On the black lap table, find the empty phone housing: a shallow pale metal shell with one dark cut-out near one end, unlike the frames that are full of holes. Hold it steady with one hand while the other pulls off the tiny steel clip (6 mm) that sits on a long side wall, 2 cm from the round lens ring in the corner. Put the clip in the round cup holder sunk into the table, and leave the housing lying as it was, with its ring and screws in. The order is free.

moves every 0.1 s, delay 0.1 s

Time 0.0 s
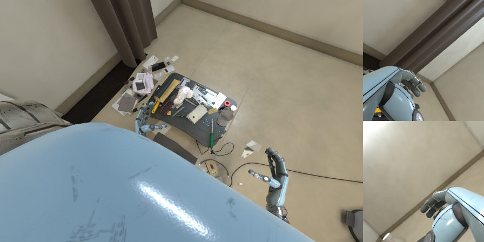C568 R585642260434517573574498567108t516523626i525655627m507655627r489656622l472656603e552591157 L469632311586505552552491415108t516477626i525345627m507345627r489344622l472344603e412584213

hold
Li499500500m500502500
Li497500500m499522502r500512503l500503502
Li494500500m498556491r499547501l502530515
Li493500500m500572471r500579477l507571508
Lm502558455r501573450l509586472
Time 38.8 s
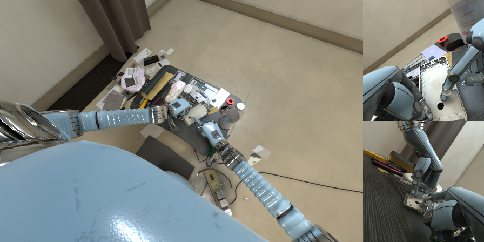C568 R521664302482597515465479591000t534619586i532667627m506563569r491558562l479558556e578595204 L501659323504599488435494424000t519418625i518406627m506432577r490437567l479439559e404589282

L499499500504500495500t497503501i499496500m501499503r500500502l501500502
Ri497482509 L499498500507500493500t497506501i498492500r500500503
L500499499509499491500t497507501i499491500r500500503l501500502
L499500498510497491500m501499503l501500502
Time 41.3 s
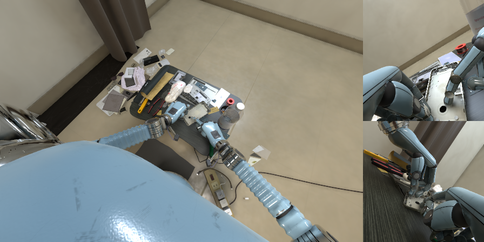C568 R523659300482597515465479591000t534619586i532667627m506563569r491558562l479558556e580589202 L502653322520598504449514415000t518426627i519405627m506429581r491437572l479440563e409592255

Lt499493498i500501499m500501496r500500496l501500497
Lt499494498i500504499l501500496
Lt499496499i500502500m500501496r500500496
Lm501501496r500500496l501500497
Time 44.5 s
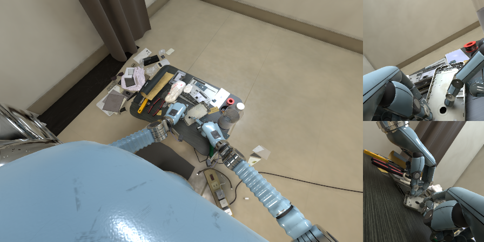C568 R523659300482597515465479591000t534619586i532667627m506563569r491558562l479558556e580589202 L502653321522598504460513409000t518418626i518405627m507429579r491436563l479438555e413595247

Lm500501496
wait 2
L501499500497506502500t498498499i500503499m500501497r500500501l501501501
Ri497481509 L503498500494512505500t498502500i500498500m500502499r500500503l501500502
L503498500491515508500t498506501i499493500m500502501r500500507
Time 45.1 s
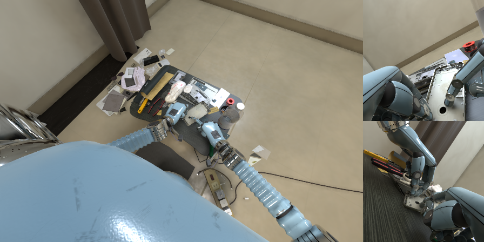C568 R523659300482597515465479591000t534619586i532667627m506563569r491558562l479558556e580589202 L502653321520598502457511410000t518418626i518405627m507429579r491437563l479439556e411594251

L502499500490515509500t498505500i498492500m501502502r500500507l500500502
L501500499491512508500t497507501i499494500m500501502r500501504l500500502
Ri497482509 L500500499493508507500t498505501m500499501r500500502l500500502
L500501499495504504500l501500502
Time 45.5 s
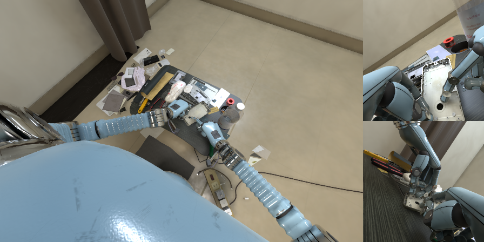C568 R523659300482597515465479591000t534619586i532666627m506563569r491558562l479558556e580589202 L502652320508599487440494421000t519422626i517397627m507432581r491437571l479439558e406586273

Lt498501500l501500502
L500502500l501500502
L499502500
Ri497482509 Ll501500501
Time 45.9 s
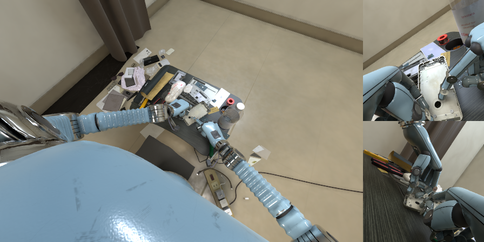C568 R523659300482597515465479591000t534619586i532667627m506563569r491558562l479558556e580589202 L502653319503598483437489423000t518425626i517396627m506432581r491437572l479439561e405584278

Ll501501501
Lm501500500
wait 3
R503514497 L499501499
L498501499
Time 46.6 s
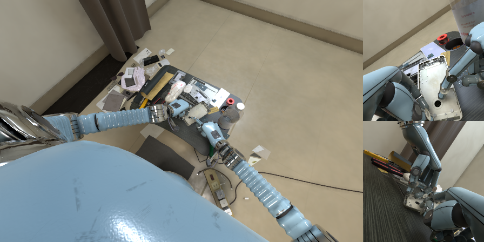C568 R523659300482597515465479591000t534619586i532667627m506563569r491558562l479558556e580589202 L502653319504598483437489423000t518425626i517396627m507432581r491437572l480440562e405584278

R504514497 L498501499
Ri497483508
Li499502500
hold
